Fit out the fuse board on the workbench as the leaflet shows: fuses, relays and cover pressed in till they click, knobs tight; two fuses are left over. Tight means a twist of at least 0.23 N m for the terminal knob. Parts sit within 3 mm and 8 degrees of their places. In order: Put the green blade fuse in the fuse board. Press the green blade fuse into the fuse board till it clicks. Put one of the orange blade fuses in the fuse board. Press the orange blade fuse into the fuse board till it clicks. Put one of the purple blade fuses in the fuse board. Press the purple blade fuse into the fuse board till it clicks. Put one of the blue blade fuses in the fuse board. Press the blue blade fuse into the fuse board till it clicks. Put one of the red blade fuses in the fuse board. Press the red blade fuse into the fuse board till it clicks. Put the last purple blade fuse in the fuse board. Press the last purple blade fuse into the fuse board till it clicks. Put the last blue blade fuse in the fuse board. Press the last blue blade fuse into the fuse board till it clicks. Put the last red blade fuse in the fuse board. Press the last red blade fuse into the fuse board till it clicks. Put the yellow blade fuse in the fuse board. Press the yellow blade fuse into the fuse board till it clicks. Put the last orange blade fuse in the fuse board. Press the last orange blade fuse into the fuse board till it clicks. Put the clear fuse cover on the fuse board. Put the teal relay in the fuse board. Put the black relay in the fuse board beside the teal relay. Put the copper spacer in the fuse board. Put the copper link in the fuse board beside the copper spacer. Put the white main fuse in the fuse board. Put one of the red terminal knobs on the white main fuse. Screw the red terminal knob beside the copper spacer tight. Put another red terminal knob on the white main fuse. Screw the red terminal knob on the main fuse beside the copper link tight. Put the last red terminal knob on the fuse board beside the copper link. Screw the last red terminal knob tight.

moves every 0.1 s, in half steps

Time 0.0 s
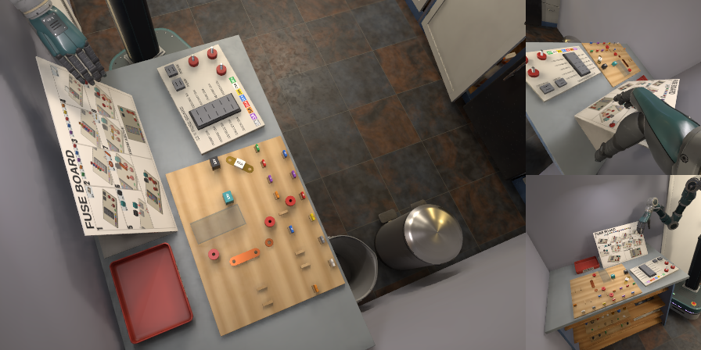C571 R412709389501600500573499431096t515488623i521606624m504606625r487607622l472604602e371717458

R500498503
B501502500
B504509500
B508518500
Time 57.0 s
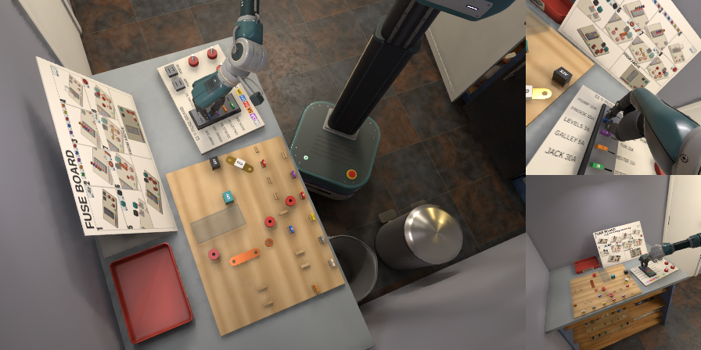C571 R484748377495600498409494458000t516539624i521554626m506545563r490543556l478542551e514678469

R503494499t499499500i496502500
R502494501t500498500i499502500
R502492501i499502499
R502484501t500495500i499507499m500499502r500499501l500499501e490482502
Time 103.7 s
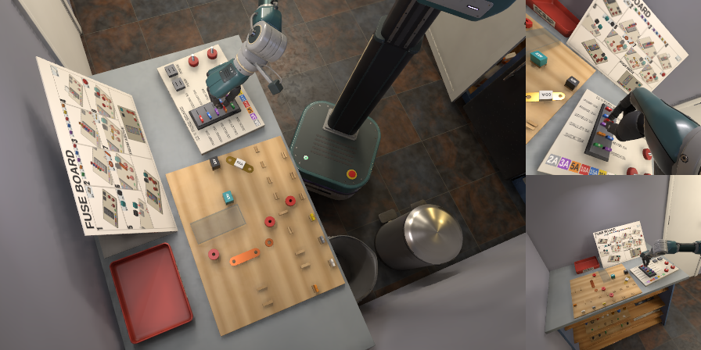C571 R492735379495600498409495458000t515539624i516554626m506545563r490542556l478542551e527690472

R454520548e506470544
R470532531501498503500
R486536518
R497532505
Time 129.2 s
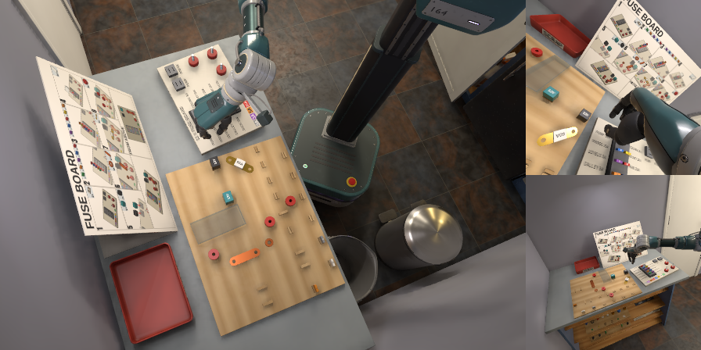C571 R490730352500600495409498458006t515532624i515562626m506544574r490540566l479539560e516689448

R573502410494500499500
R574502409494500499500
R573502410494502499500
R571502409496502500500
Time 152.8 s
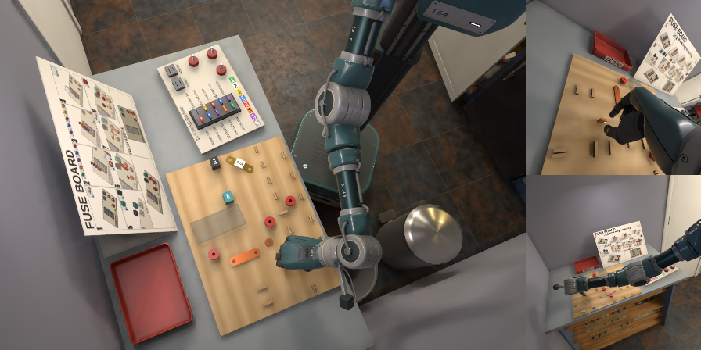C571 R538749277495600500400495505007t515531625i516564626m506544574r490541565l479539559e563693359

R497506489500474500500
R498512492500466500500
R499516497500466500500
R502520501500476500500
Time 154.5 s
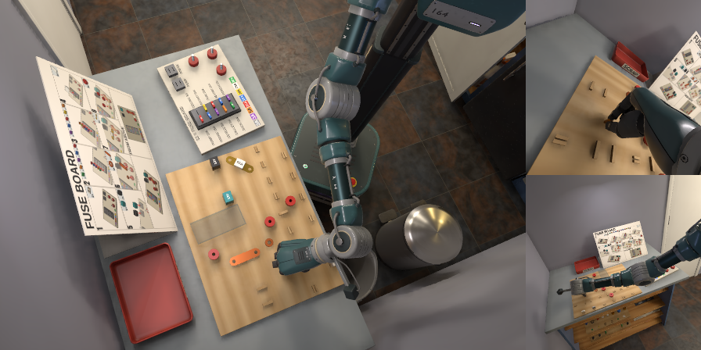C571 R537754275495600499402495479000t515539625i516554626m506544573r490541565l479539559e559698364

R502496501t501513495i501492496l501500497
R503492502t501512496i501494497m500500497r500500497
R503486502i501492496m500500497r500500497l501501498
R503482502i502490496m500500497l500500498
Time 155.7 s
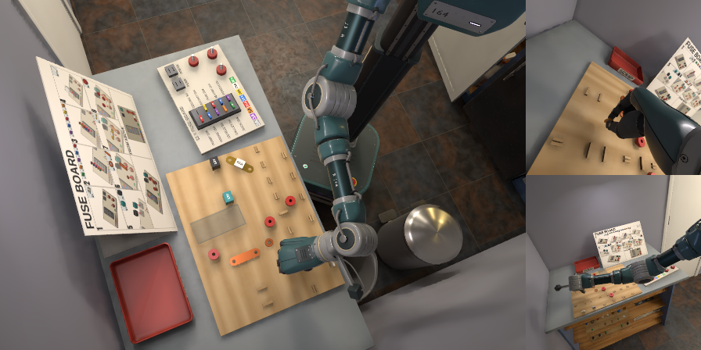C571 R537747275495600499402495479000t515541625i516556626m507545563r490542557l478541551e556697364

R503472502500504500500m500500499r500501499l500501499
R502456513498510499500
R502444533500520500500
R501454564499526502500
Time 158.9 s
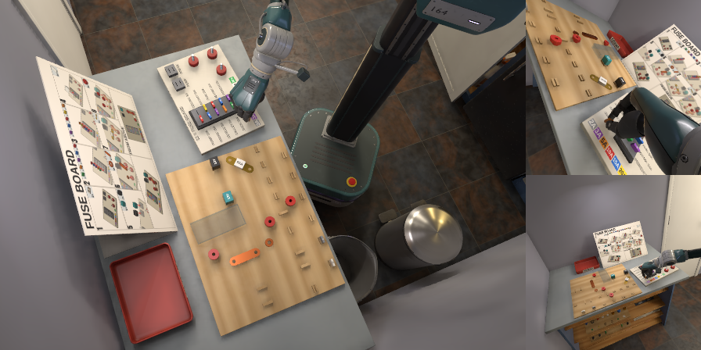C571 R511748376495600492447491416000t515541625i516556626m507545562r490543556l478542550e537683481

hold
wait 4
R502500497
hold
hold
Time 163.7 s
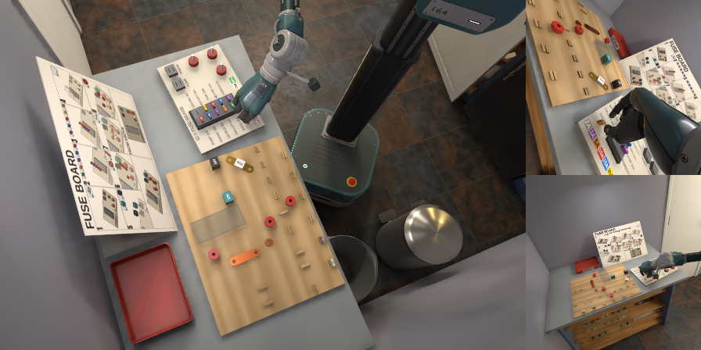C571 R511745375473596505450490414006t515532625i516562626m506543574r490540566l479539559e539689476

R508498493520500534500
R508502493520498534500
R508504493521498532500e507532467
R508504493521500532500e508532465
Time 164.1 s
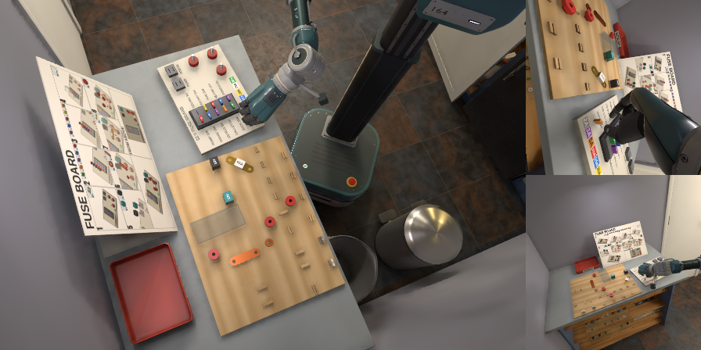C571 R512745375451585518453492412006t515532625i516562626m506543574r490540566l479539559e541697470

R508504493520500534500e512532466
R507506495522500535500e514530467
R507506495521500532500
R507508495521500532500
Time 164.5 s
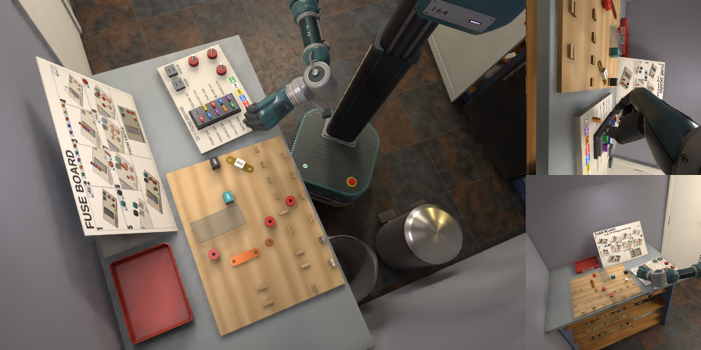C571 R512745374432567530455494411006t515532625i516562626m506543574r490540566l479539559e544704462

R507510495521500532500
R507510495520500534500
R507510495519500531500
R505506498513500518500
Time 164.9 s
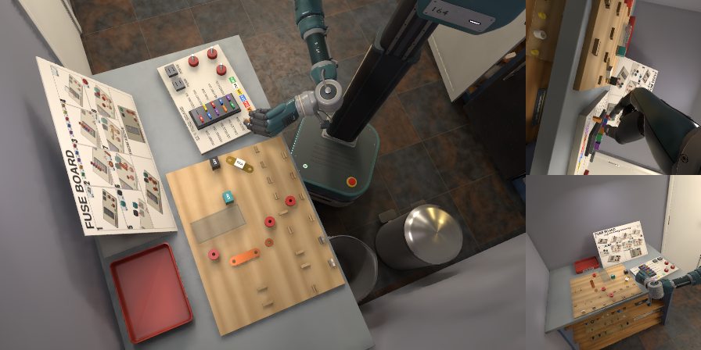C571 R512747374418543538456496410006t515532625i516562626m506543574r490540566l479539559e548709456

R503502499505500507500
hold
hold
hold
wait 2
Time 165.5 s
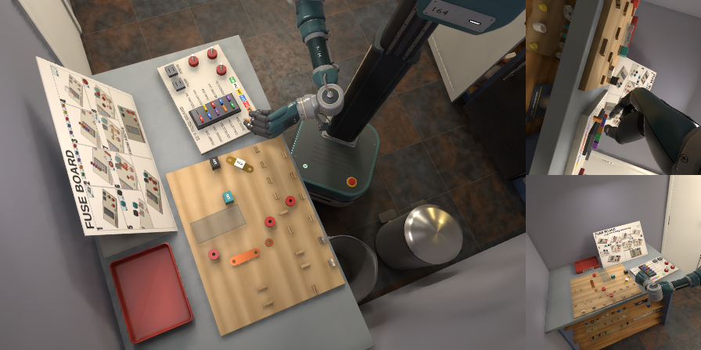C571 R512747374417540539456497410006t515532625i516562626m506543574r490540566l479539559e549710455

R501500503
hold
hold
hold
R503506502501500498500
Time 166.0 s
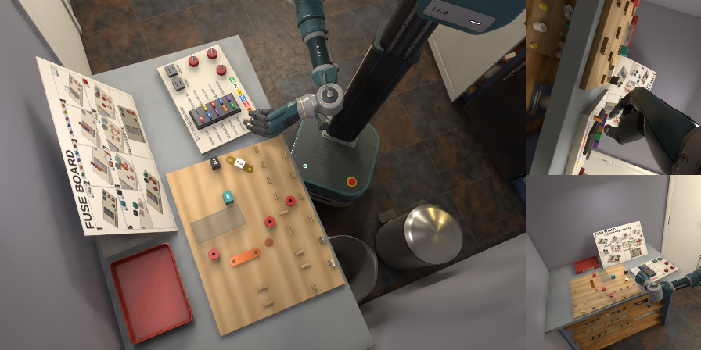C571 R512747374417540539456497410006t515532625i516562626m506543574r490540566l479539559e548709456

R504514505504498497500
R503522504505498496500
R501524503505498496500
R502520501
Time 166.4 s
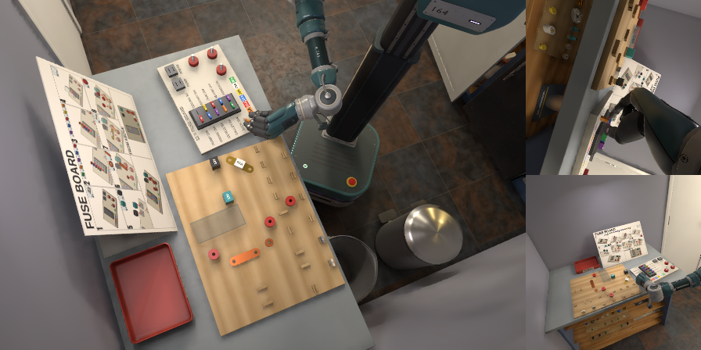C571 R512751375418541539457501410006t515532625i516562626m506543574r490540566l479539559e549709456

R503514499
R504508497
hold
R502500501
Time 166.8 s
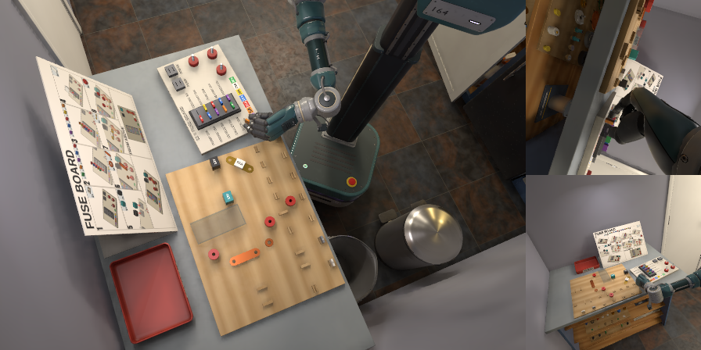C571 R513753375418541539457501410006t515532625i516562626m506543574r490540566l479539559e549710455

hold
Rt500504500i500496500
R501500498t499506500i500494500
Rt499506500i500494500
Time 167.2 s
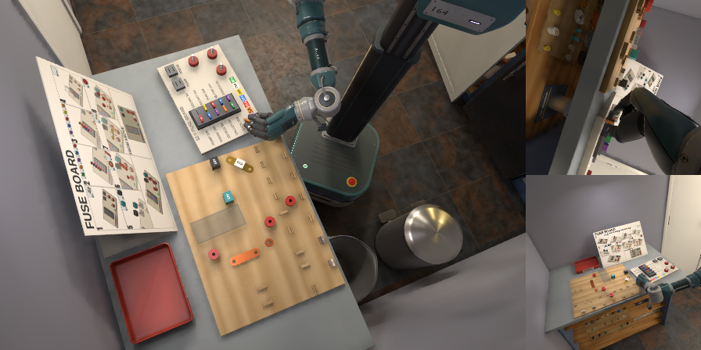C571 R512753375418541539457501410001t515535625i516559626m506543574r490540566l479539559e549710455

R501496498t500506500i501493500
R503490499t500506499i501494499
R502484501t501504498i501495498
R502478501t501508496i501492496m500500498r500501498l500501498e487496502
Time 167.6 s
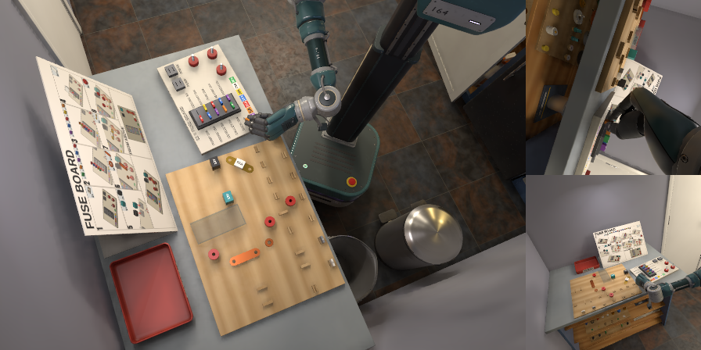C571 R512752375418541539457501410000t515537625i517553626m506543574r490540566l479539559e549710456

R502470501t501512496m501500497r500500497l501500497e486494501
R502468501t501514496i501492497m501500497r500500497l501500497
R502478501t501512497m500500497r500500497l501500497
R502490501502502501500t502509498i502488497m500500497r500500497
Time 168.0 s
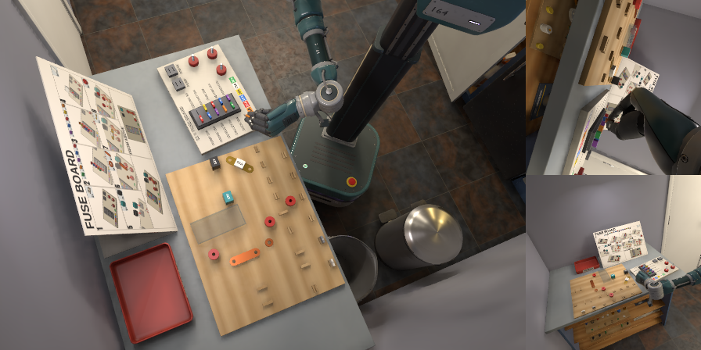C571 R512746375418541539457501410000t514540624i516556626m507543570r490540563l479539556e547709456

hold
Rt502509497m500500497r500500497l500500498
R501498498498500499500
R498488499489504491500t502511496i502490496m500500497r500501497l500500498
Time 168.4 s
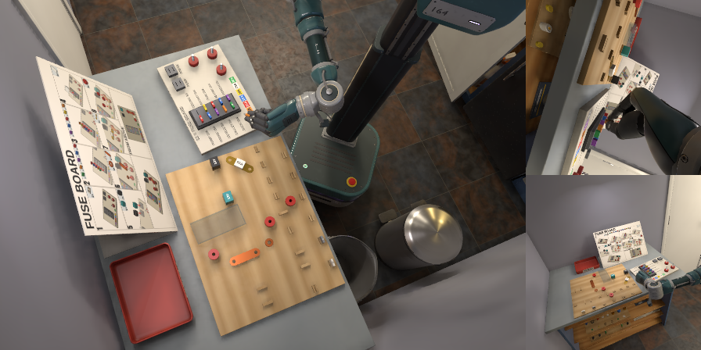C571 R512746375418541540457501410000t515539625i516554626m506543567r491540559l479539553e547709456

R495478502478508481500
R488474505474510476500m500501497l500501499
R481476505472512475500r499501499l500501499
R475478504472512475500
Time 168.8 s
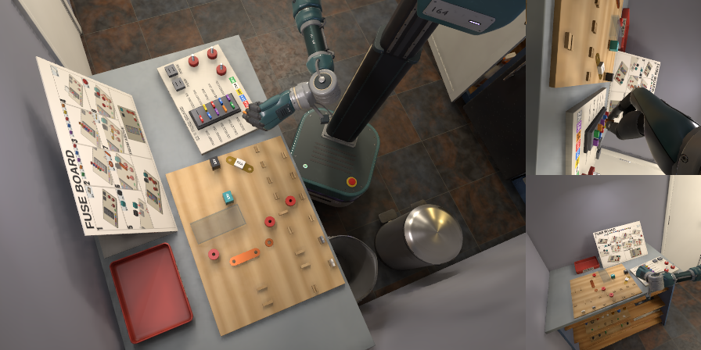C571 R510742375429560537450493414000t515540624i517555626m506544564r490541557l479540552e546707460

R472480505474512476500
R469484506474512476500m500501499r500501499l500501499
R466486508472512475500
R461486508472510475500
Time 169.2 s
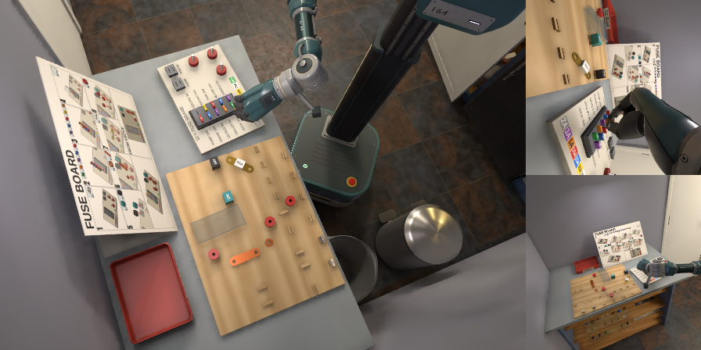C571 R503739376445578529440487421000t515540624i517555626m506545563r490542556l478541551e545703464

R458488509474510476500e485474526
R458492509474512476500e487476523
R457494508474512476500
R456496510474512476500
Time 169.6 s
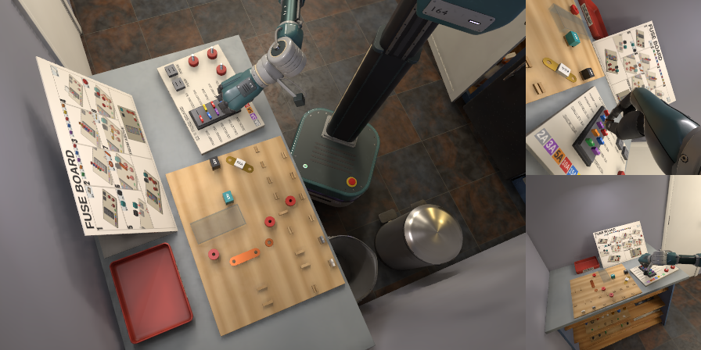C571 R495737377462591516431484429000t515540624i517555626m506545562r490542556l478541551e543699469

R456498510472512475500
R457500511472512475500
R458502509474512476500
R460504510474510476500
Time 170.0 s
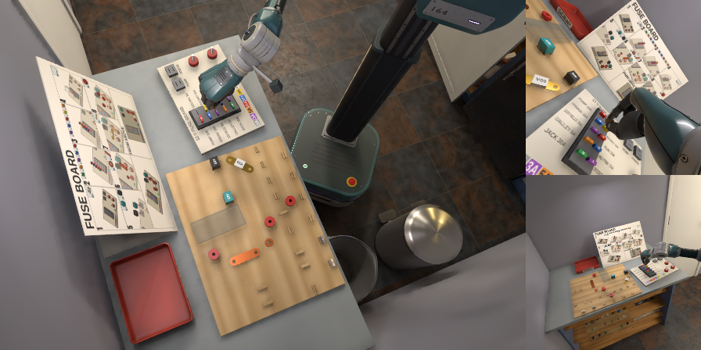C571 R486737379480598500422484439000t515540624i517555626m506545562r490542556l478541551e543696472

R463506509474510476500
R467508509474512476500
R471510507472512475500
R476512507472512475500
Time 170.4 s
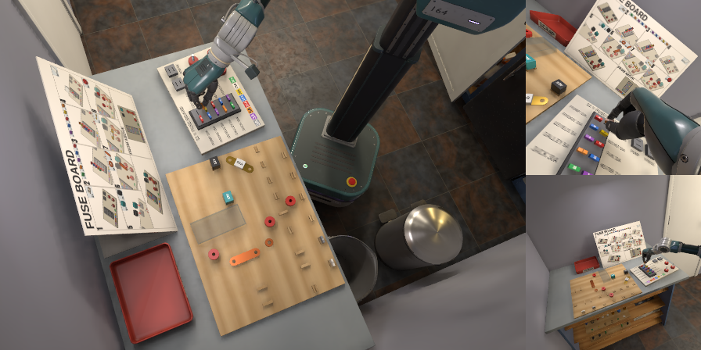C571 R479739380497598481415488449000t515540624i517555626m506545562r490542556l478541551e542694474

R480514507474512476500
R485518506474512476500e496492507
R491520504476510477500
R496512503484506487500t503510497i501489496r500501499
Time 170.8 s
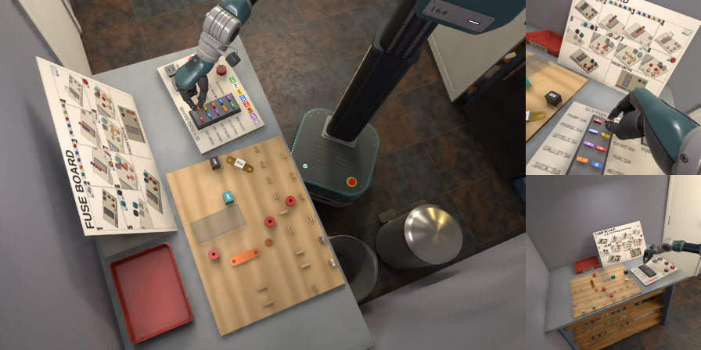C571 R475742381512592462410494458000t515540624i517555626m506545562r490542556l478541551e542693475

R502504501494504494500
hold
R504498497500500500500
hold
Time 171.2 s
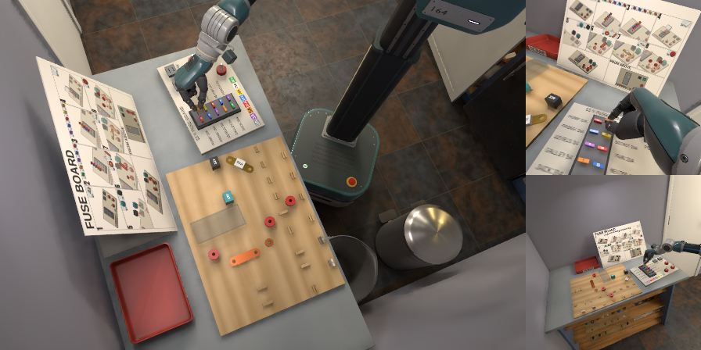C571 R475743381513590460409495460000t516539625i516554626m506545562r490543556l478541551e542693475

R501500498
hold
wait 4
R504498497
hold
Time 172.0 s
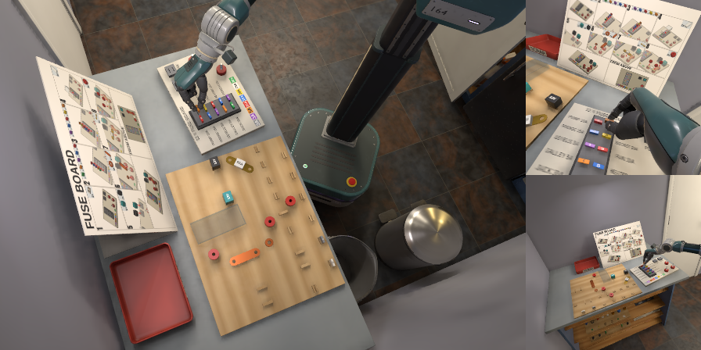C571 R475743380513590460409495459000t516539625i516554626m506545562r490543556l478541551e542693475

hold
R503500499
hold
R500506500
R499514502
R499516502
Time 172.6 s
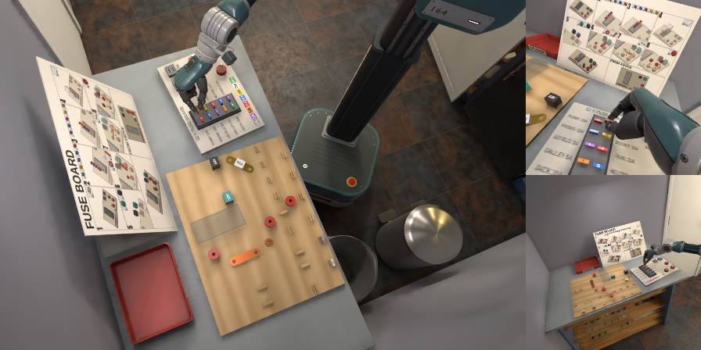C571 R475744381513591460409495459000t516539625i516554626m506545562r490543556l478541551e542693475

hold
R500502500
hold
Rt501510497
hold
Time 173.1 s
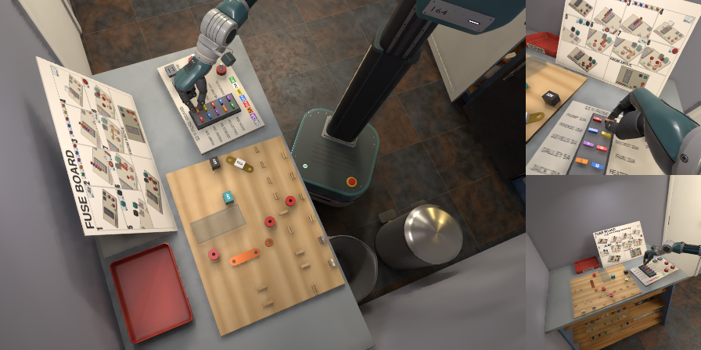C571 R475745381513590460409495459000t516539625i516554626m506545562r490543556l478541551e542693475

hold
hold
R500500500
R500504500
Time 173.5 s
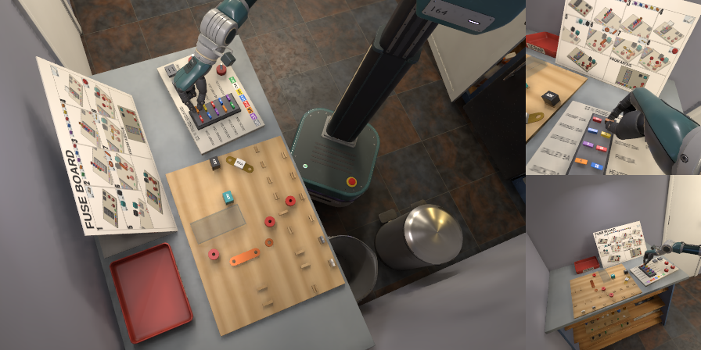C571 R474745381513591460409495459000t515539625i516554626m506545562r490543556l478541551e542693475

R503506499
R503506499
R503506499
hold
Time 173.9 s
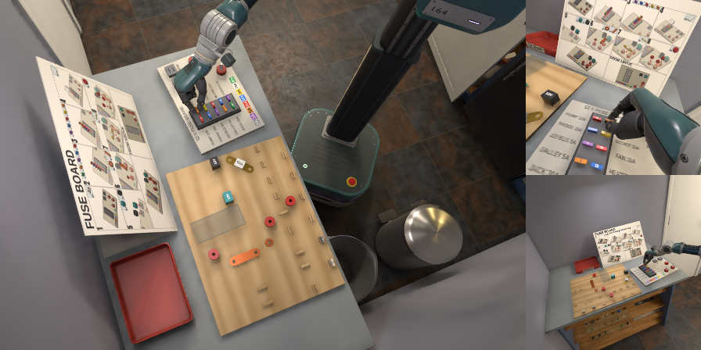C571 R474746381513590460409495459000t515539625i516554626m506545562r490543556l478541551e542693475

hold
hold
R501504498t502515494i503484494m500499501r500500501l500500501
R501508498t503521492i504479491
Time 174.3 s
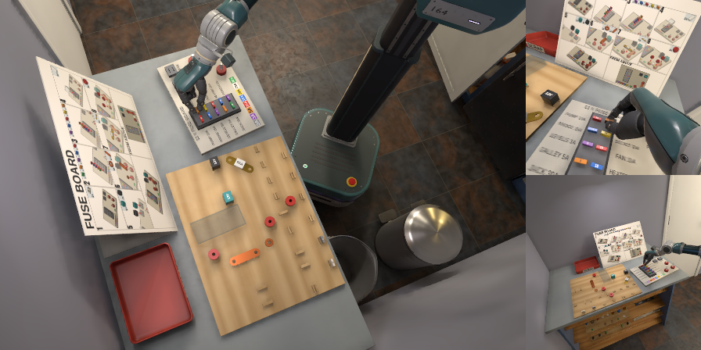C571 R474747381513590460409495459000t516540624i518554626m506545563r490543556l478541551e542694475

R503512499i503478491
R504516497i503478490
Rr499501499l500500499
hold
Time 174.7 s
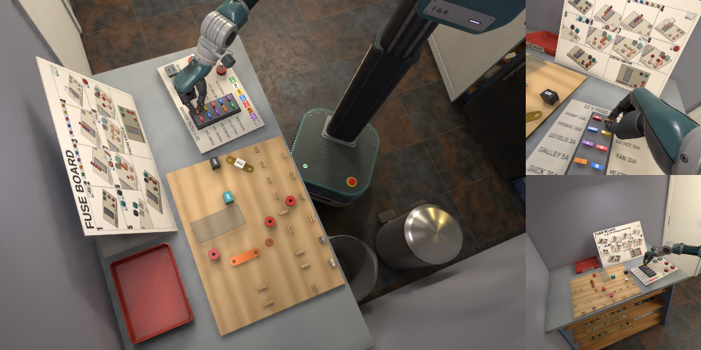C571 R474747381513590459409495459000t516540625i517554626m506544563r490543556l478541551e542694474

R503506499
R503502499
hold
hold
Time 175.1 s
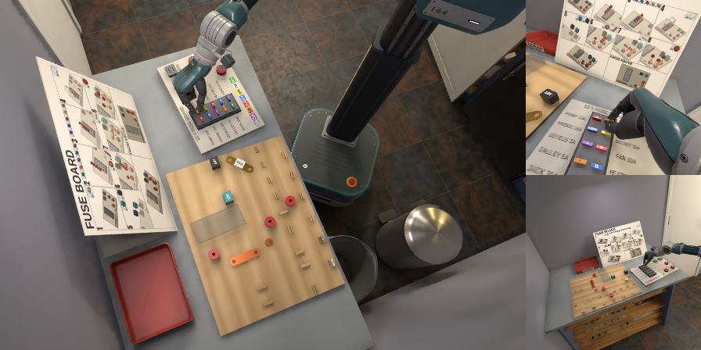C571 R474747381513590460409495459000t516540625i517554626m506544563r489543556l478541551e542694474

R503500499t501511496i501489496
Rt500501500i500501500
R503498499t500499500
Rt500499500i500501500
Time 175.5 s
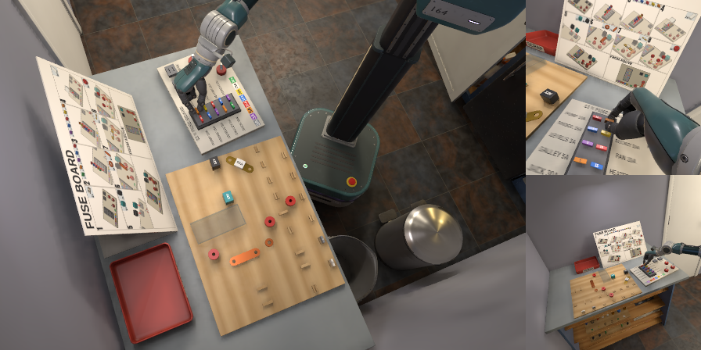C571 R474747381513591460409495459000t515538625i517556626m506544563r489543556l478541551e542694474

R503496499t500498500i500501500
R502494497502500501500t501498500i500502500
R502492497510500506500t500493499i499507499m500500502r500498503l501499503
R503492495520500509500t500495499i499506499m500499507r500499503
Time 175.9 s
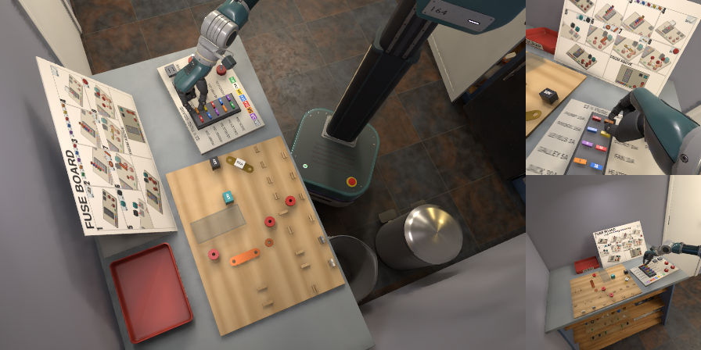C571 R474746381511593464409495459004t516533624i516560626m506544565r490542557l478541552e542694474

R506492494525502512500m500500505r500498506l501498506
R503492495527502513500i499501500m500500503r500499504l500499503
R503490495527502513500m500500502
R503490495527500513500r500500502l501500502
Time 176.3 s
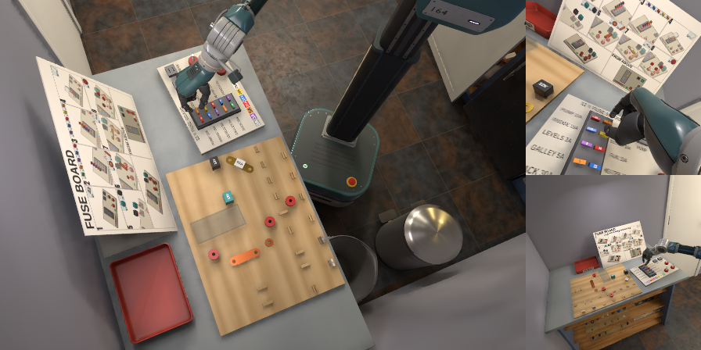C571 R474745381503598483409495459006t516532624i515562625m507544570r490541562l478539556e541696470

R503492495525500512500m500500502l501500502
R503492495524502511500m500500502r500500502
R504490497517502507500m500500502r500500502l500500502
R505490498m500500502
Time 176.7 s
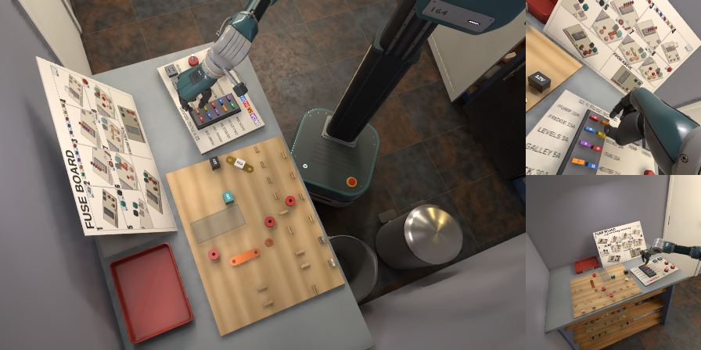C571 R475744380496600497409495459006t516532624i515562625m507543572r490541565l478539559e537697466

R518492505m500500502
R528494511r500499501
R523500508
R510508503
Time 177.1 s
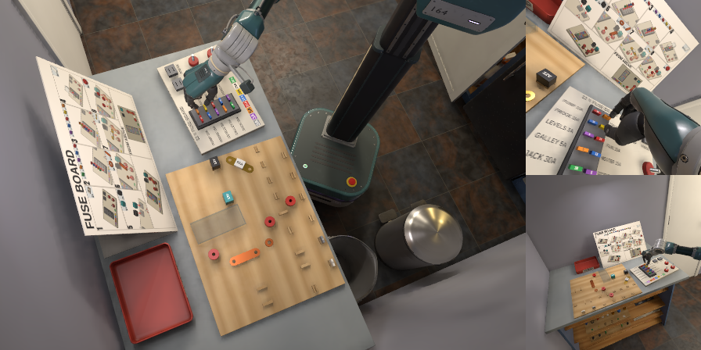C571 R479743382496600497409495459006t516532624i515562625m507543574r490540566l478539559e540697468

R503518499
R501522498
R503516499
R506510501
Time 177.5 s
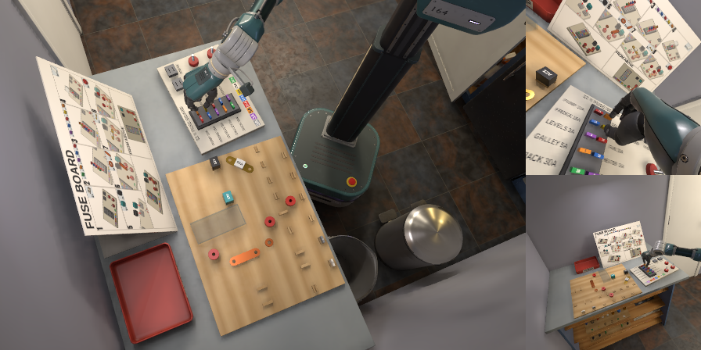C571 R478745381495600496409494459006t516532624i515562625m507543574r490540566l478539559e540698468

R505500503t499500500
R503488502i500499500
R502478501
R503474499e488486505
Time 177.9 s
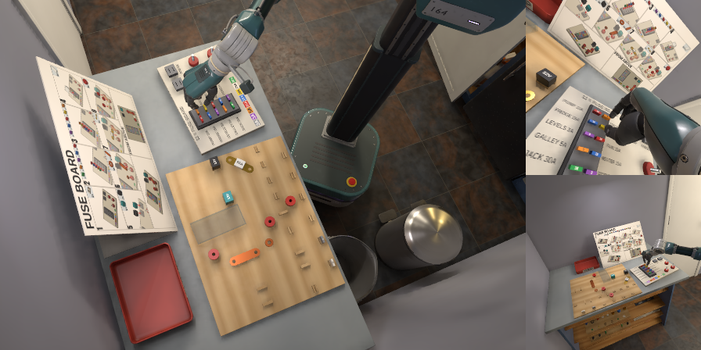C571 R478743382496600497409496459006t515532624i515562625m507543574r490540566l478539559e540698468

R503482499e491490504
R503492499e495494502
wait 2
Ri500501500
Rt500496502i500507502m499500505
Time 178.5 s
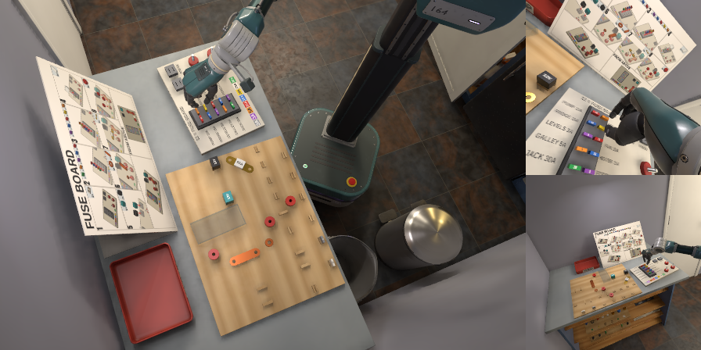C571 R478741382496600497409496459006t515532624i515562625m507543574r490540566l478539559e539696469

Rt500482503i499520502m499504521
Rt500468501i505533501m498524542
Rt500464497i507531498m499553543
Rt500474496i507523496m501552526
